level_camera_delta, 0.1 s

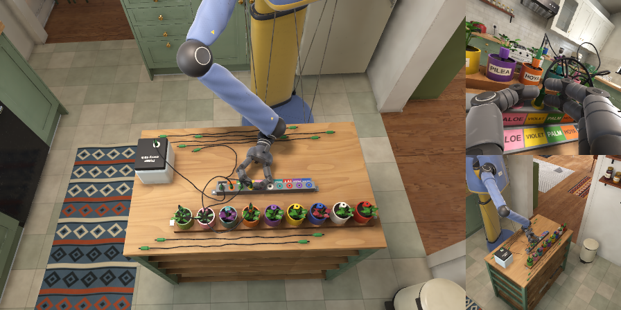R 21 1120 507, -32 3 -95, -91 -30 30, 7, tips 0 -18 159, 15 11 161, -15 11 160. Base. Camera 2071, -4 87 50, 100 4 0

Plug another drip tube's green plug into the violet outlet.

R501502500499500502497t500502499i500495498m500499499 B500500500
